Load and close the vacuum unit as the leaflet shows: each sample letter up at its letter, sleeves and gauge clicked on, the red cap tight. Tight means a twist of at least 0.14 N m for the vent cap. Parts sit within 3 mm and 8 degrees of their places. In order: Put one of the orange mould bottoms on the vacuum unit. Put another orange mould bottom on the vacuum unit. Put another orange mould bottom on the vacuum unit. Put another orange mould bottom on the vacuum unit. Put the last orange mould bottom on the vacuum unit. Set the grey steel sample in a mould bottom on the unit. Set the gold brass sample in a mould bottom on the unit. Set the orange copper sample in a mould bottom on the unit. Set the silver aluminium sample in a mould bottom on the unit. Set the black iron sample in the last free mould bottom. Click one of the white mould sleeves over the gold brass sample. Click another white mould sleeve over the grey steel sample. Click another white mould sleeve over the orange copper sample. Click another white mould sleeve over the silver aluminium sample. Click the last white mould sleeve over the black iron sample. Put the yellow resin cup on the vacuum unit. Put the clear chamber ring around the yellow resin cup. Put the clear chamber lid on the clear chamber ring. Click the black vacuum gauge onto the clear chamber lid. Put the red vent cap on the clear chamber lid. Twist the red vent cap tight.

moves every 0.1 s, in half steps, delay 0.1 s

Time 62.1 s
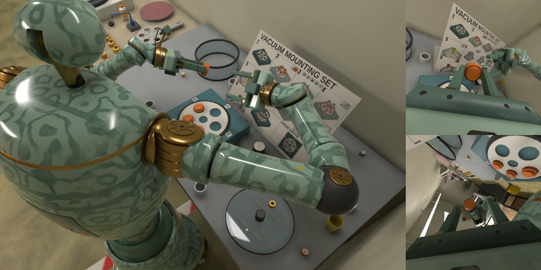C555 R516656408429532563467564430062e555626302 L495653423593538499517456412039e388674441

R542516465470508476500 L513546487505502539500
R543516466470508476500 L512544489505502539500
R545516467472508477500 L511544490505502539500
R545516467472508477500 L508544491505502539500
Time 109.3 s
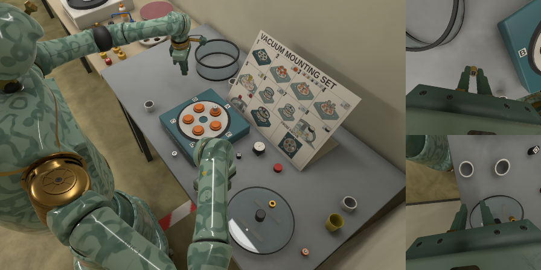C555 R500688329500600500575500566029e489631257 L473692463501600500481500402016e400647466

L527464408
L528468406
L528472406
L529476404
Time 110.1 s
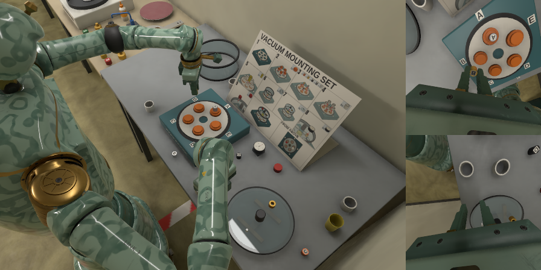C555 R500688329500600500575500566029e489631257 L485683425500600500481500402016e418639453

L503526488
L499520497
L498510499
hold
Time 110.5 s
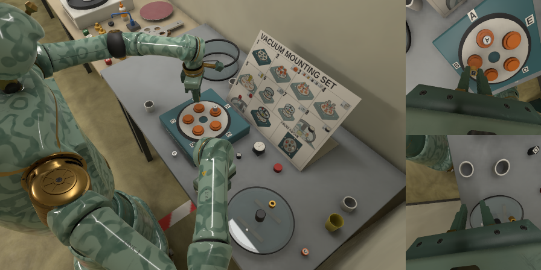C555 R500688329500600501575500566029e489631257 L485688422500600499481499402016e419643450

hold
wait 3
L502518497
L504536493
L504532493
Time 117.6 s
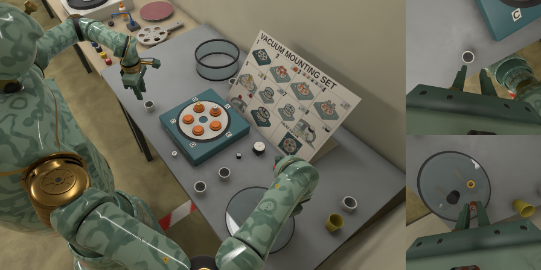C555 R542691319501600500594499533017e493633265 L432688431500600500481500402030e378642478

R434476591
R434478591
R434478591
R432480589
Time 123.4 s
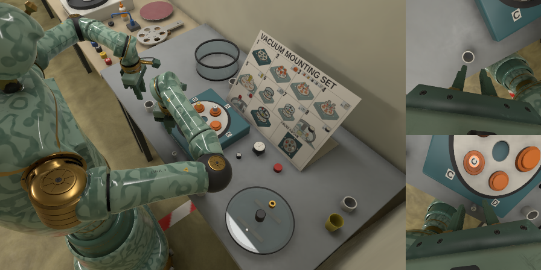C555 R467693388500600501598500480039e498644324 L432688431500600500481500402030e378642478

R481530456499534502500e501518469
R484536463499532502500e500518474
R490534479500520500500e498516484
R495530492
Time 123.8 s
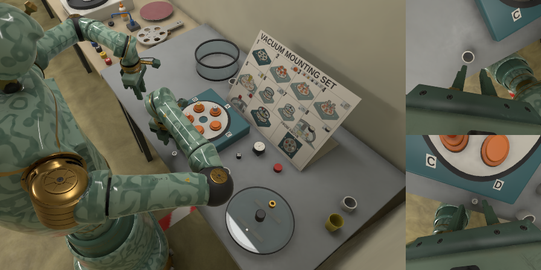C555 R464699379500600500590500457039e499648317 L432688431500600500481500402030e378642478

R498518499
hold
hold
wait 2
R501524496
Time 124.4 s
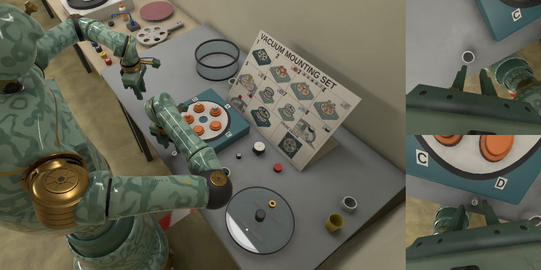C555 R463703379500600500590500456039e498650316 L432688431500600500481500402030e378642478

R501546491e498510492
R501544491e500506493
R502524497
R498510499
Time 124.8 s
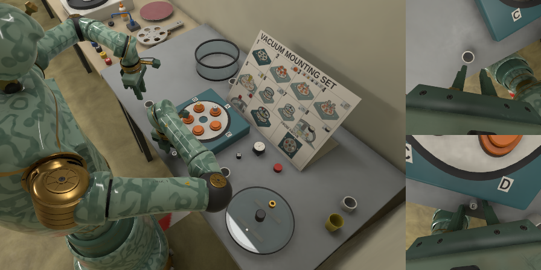C555 R464710378500600500590500456039e498651315 L432688431500600500481500402030e378642478

hold
R500500500
R500500500500500500460
hold
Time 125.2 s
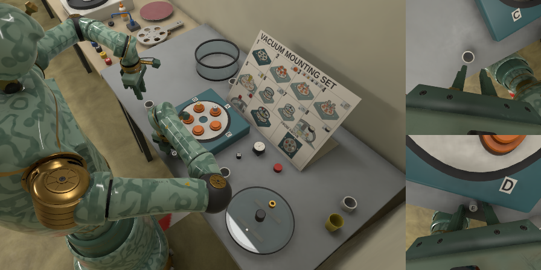C555 R464711378500600500590500456039e498652314 L432688431500600500481500402030e378642478

hold
hold
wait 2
R500474500
R502450501
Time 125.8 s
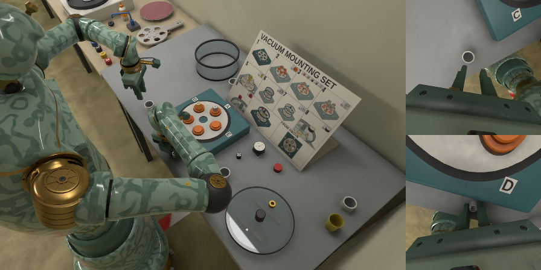C555 R464711378500600500590500456016e498652314 L432688431500600500481500402030e378642478

R512426508
R526416515
R547416526
R566426538
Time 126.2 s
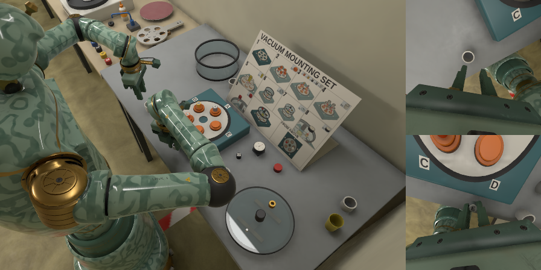C555 R466697379500600501590500457016e500644316 L432688431500600500481500402030e378642478

R579440547
R589452551498502499500
R595466552
R592478553
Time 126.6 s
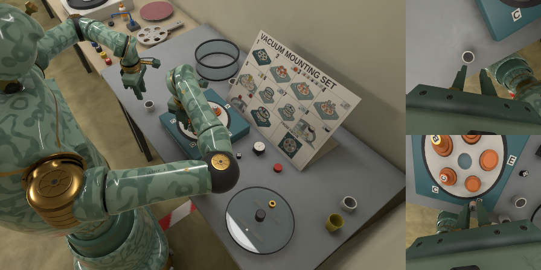C555 R482684389500600499590500456016e502633319 L432688431500600500481500402030e378642478

R582498546
R566514538
R537526520
R513530506
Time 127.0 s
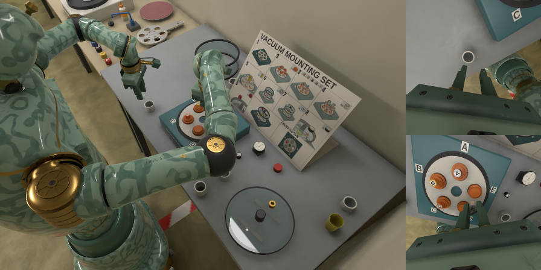C555 R500683399499600499590500456016e500629327 L432688431500600500481500402030e378642478

R501522498
R498510499
hold
hold
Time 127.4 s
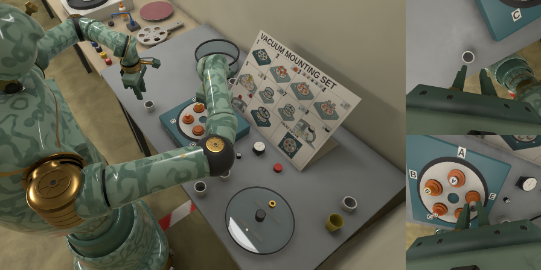C555 R501687400500600500590500456016e500631327 L432688431500600500481500402030e378642478

R498500499
hold
R500500500
hold
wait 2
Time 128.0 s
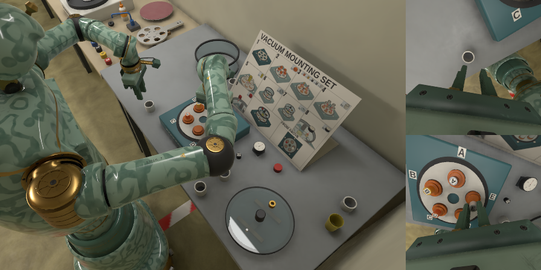C555 R501687400500600500590500456016e500632327 L432688431500600500481500402030e378642478

R500516500e497518501
R500532500
R500530500
R500518500
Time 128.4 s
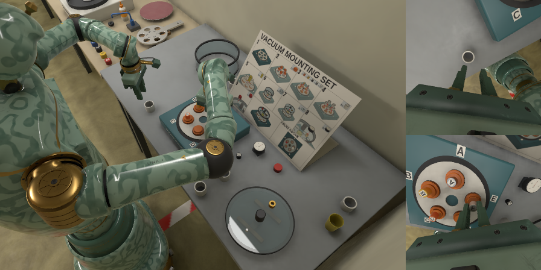C555 R501692400500600499590500456016e499635328 L432688431500600500481500402030e378642478

R498512499
R498510499
hold
hold
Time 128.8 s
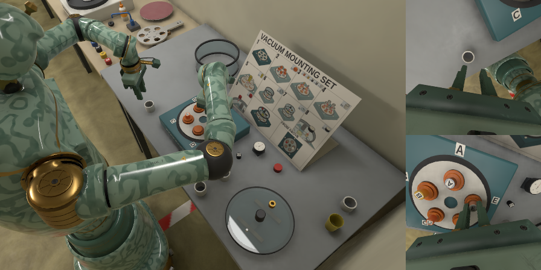C555 R501694400500600500590500456016e499636328 L432688431500600500481500402030e378642478

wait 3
R500500500
R498494499
hold
R498496496
R498504496
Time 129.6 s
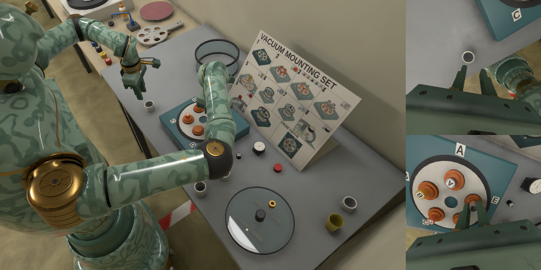C555 R501693400500600500590500456016e499636328 L432688431500600500481500402030e378642478

R498508499
R500506500
hold
hold
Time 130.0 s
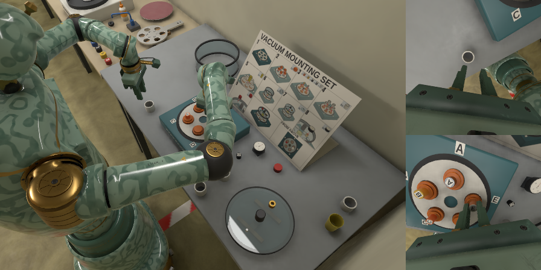C555 R501694399500600500590500456016e499636327 L432688431500600500481500402030e378642478

hold
hold
R500502500500500500513
R500500500
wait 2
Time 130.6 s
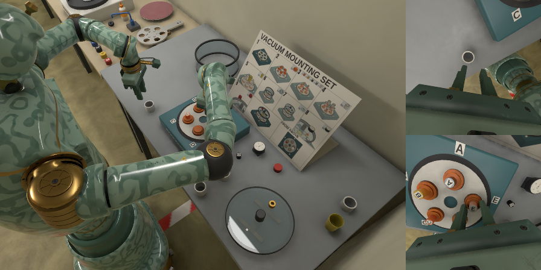C555 R501694400500600500590500456029e499636327 L432688431500600500481500402030e378642478

hold
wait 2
R498480499
R502462494
R519462474
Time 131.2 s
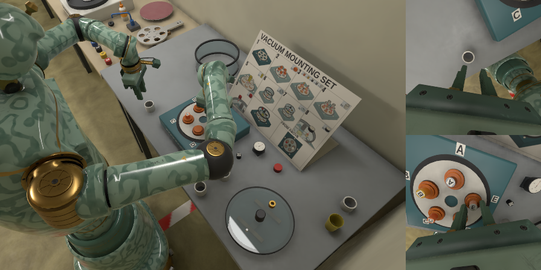C555 R501691399500600500590500456029e499636327 L432688431500600500481500402030e378642478

R538476449500500500510
R552496431
R556510425
R556526425
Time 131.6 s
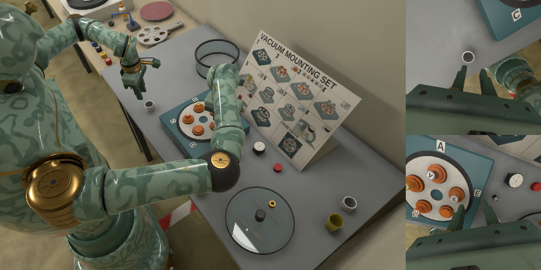C555 R510688388500600500590500456039e502632318 L432688431500600500481500402030e378642478

R550536430
R538548446
R526550464
R514546483
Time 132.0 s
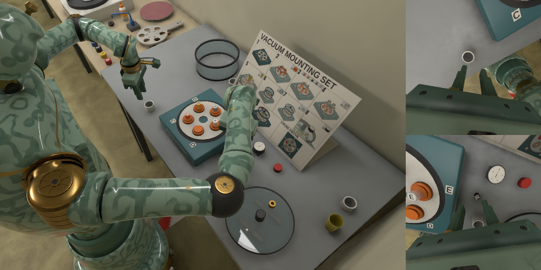C555 R519696376500600500590500456039e503635306 L432688431500600500481500402030e378642478

R503534495
R498518499
hold
hold
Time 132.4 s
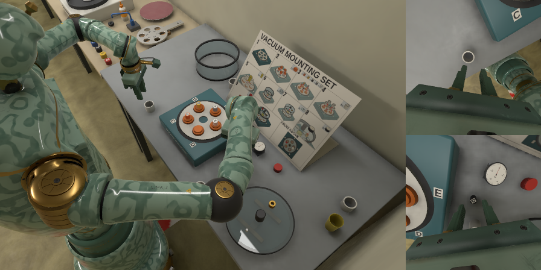C555 R520703374500600500590500456039e502639305 L432688431500600500481500402030e378642478

hold
hold
R500524500
R502548501
R502546501
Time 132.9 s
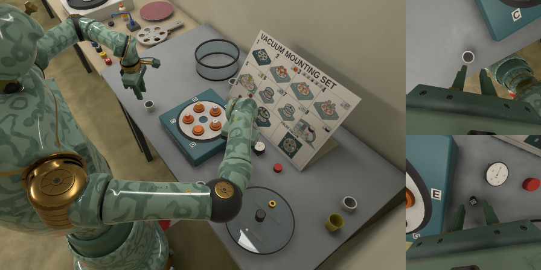C555 R520706374500600500590500456039e502640305 L432688431500600500481500402030e378642478

R499526502
R499510502
R498502499
hold
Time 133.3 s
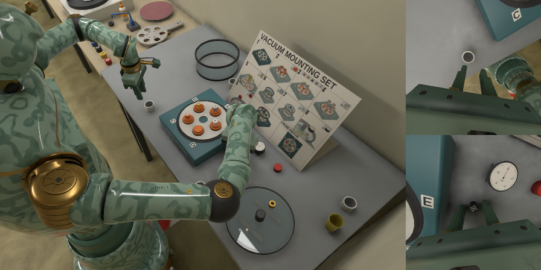C555 R521711375500600500590500456039e501643306 L432688431500600500481500402030e378642478

R500498500500500500460
R500498500
hold
hold
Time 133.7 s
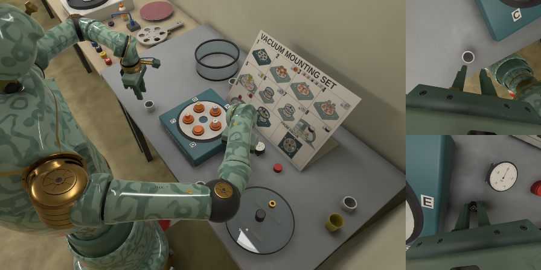C555 R521711375500600500590500456017e501643306 L432688431500600500481500402030e378642478

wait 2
R498476499
R496452502
R481436511
R459434523e503476509
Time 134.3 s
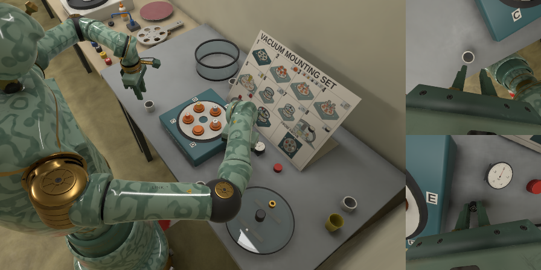C555 R521706375500600500590500456016e502641305 L432688431500600500481500402030e378642478

R442434534
R431440541
R426446545
R423450545
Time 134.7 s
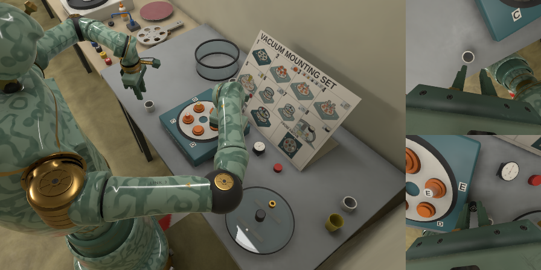C555 R510693381501600500590499456016e503635309 L432688431500600500481500402030e378642478

R422454547
R422460547
R431478541
R443494532
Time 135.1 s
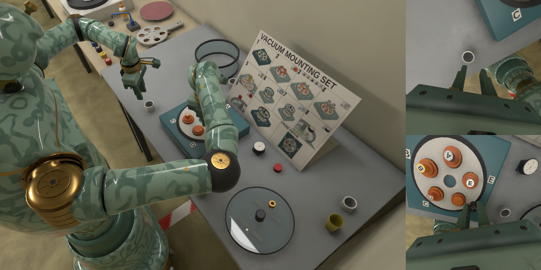C555 R493684391501600500590499456016e502631319 L432688431500600500481500402030e378642478

R466512519
R487522506502500501500
R498520499
R501510498
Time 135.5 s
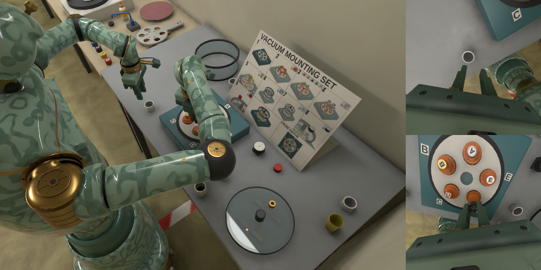C555 R485685395500600500590500456016e500633325 L432688431500600500481500402030e378642478

R500502500
hold
hold
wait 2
R499518497
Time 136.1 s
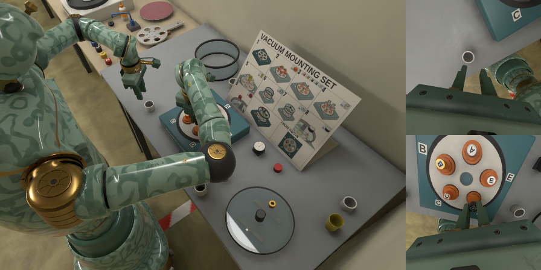C555 R485687395500600500590500456016e500634325 L432688431500600500481500402030e378642478

R499536497
R499534497
R498520499
R500512500
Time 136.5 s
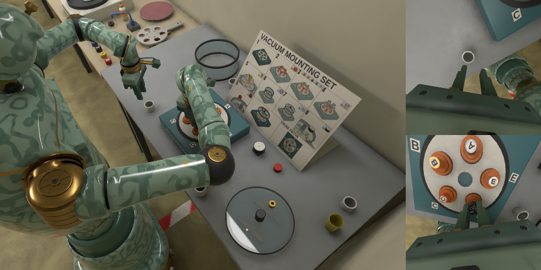C555 R486692395500600500590500456016e500637324 L432688431500600500481500402030e378642478

R500510500
hold
R498504499
hold
